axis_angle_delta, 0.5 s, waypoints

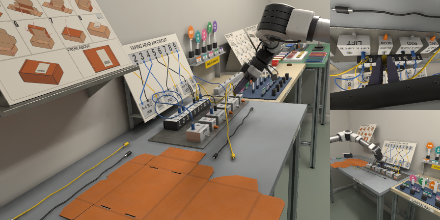R 804 -280 112, 59 22 -77, -36 93 -1, 11. Base. Camera 405 953 458, 50 -81 -30, -86 -50 -9

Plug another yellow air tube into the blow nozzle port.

position: 4.6 1.3 -2.4; rotation: 0.30 -0.91 -0.28 5.2; gripper: 0.0
base: 0.0 0.0 0.0
